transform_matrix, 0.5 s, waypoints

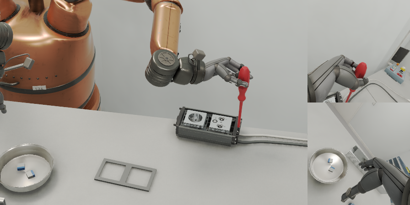R 596 112 142, 0 0 -100, 100 0 0, 81, tips 13 -10 103, 18 89 104, 3 90 105, -11 90 102. L 424 711 222, 28 91 -30, 96 -29 1, 13, tips 13 -21 104, 13 -56 105, 5 -37 60, -9 -34 54. Camera 1452 640 987, -76 -12 -64, -16 99 0
right matrix: 0.000 1.000 0.000 0.596 1.000 0.000 0.000 0.112 0.000 0.000 -1.000 0.142; gripper: 0.081; thumb: 0.013 -0.010 0.103; index: 0.018 0.089 0.104; middle: 0.003 0.090 0.105; ring: -0.011 0.090 0.102
left matrix: 0.083 0.956 0.281 0.424 0.289 -0.293 0.912 0.711 0.954 0.006 -0.300 0.222; gripper: 0.013; thumb: 0.013 -0.021 0.104; index: 0.013 -0.056 0.105; middle: 0.005 -0.037 0.060; ring: -0.009 -0.034 0.054

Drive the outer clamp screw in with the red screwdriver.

right matrix: 0.000 1.000 0.001 0.595 1.000 0.000 0.000 0.113 0.000 0.001 -1.000 0.142
left matrix: 0.070 0.968 0.241 0.425 0.292 -0.250 0.923 0.712 0.954 0.006 -0.300 0.217; gripper: 0.000; thumb: 0.016 -0.051 0.093; index: 0.018 -0.026 0.093; middle: 0.005 -0.036 0.060; ring: -0.009 -0.034 0.053
